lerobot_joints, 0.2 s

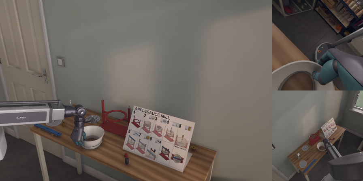R joints 6 78 53 -8 -88 143, 561 -80 61, 36 21 -91, -78 -47 -42, 9, tips 16 35 122, 21 60 122, 4 58 123, -12 55 120, -28 60 108. Torso joints 697. Base. Camera 137 -1275 995, 53 74 -41, 82 -57 1
{"j1.pos": 6.4, "j2.pos": 78.3, "j3.pos": 53.4, "j4.pos": -7.5, "j5.pos": -88.3, "j6.pos": 143.3, "grip.pos": 10, "thumb_x.pos": 15.5, "thumb_y.pos": 34.8, "thumb_z.pos": 122.1, "index_x.pos": 21.1, "index_y.pos": 59.6, "index_z.pos": 122.0, "middle_x.pos": 4.2, "middle_y.pos": 58.1, "middle_z.pos": 122.9, "ring_x.pos": -12.4, "ring_y.pos": 55.1, "ring_z.pos": 119.9, "little_x.pos": -27.9, "little_y.pos": 60.3, "little_z.pos": 107.7, "t1.pos": 697.5, "forward.pos": 0.0, "left.pos": 0.0, "turn_left.pos": 0.0}

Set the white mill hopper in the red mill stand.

{"j1.pos": 6.4, "j2.pos": 78.3, "j3.pos": 53.3, "j4.pos": -7.5, "j5.pos": -88.3, "j6.pos": 143.3, "grip.pos": 3, "thumb_x.pos": 14.5, "thumb_y.pos": 39.8, "thumb_z.pos": 122.1, "index_x.pos": 21.1, "index_y.pos": 59.6, "index_z.pos": 122.0, "middle_x.pos": 4.1, "middle_y.pos": 53.1, "middle_z.pos": 122.9, "ring_x.pos": -12.4, "ring_y.pos": 52.8, "ring_z.pos": 119.9, "little_x.pos": -27.9, "little_y.pos": 55.3, "little_z.pos": 107.7, "t1.pos": 697.5, "forward.pos": 0.1, "left.pos": 0.0, "turn_left.pos": 0.0}
